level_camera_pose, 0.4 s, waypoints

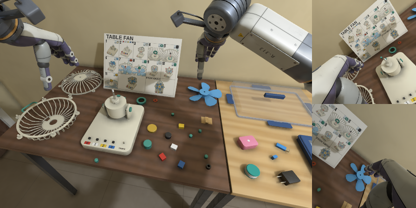R 150 275 473, 0 100 0, 17 0 98, 96, tips 15 -12 123, 21 106 124, 4 106 125, -13 107 122, -28 104 102. L -254 226 358, 0 100 0, -17 0 -98, 96, tips 15 12 123, 21 -106 124, 4 -106 125, -13 -107 122, -28 -104 102. Base. Head 10 44. Camera 564, 0 69 72, 100 0 0
R538569368500600500517500598096t500500500i500500500m500500500r500500500l500500500 L437557339500600500483500402096t500500500i500500500m500500500r500500500l500500500 B500500500 E500500

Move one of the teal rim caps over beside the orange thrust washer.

L437557339500600500483500402085i496500500m500544485r500542494l502524507
